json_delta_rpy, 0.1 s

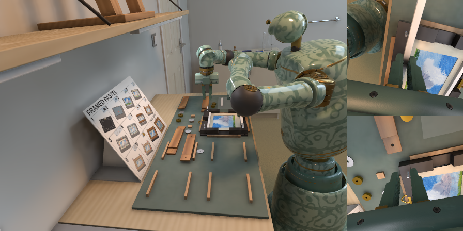R 518 -38 104, 1 1 -100, -100 -2 -1, 19. L 363 147 91, -2 1 -100, 100 0 -2, 9. Base. Camera 414 1149 531, 22 -89 -40, -98 -19 -10

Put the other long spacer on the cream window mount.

{"left": {"position": {"x": 0.7, "y": -8.0, "z": -1.5}, "rotation": {"roll": 0.2, "pitch": -0.1, "yaw": 0.0}, "grip": 0.05}}
